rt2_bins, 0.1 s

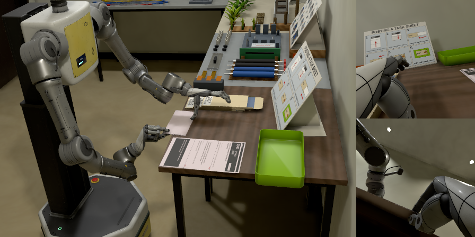R 454 1 7, 93 36 0, 0 0 100, 0, tips 17 42 134, 18 54 135, 7 49 68, -11 47 60. L 624 144 36, 47 -35 -81, -87 -32 -37, 104, tips 6 40 114, 25 -143 112, 6 -143 112, -11 -143 108. Base. Camera 1047 -1528 1000, -29 82 -49, 95 29 -7

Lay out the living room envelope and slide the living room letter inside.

0 128 128 128 128 128 128 255 128 128 128 128 128 128 128 128 128 128 128 128 128 132 128 128 128 128 0 128 128 128 128 128 128 128 128 128 128 128 128 128 128 128
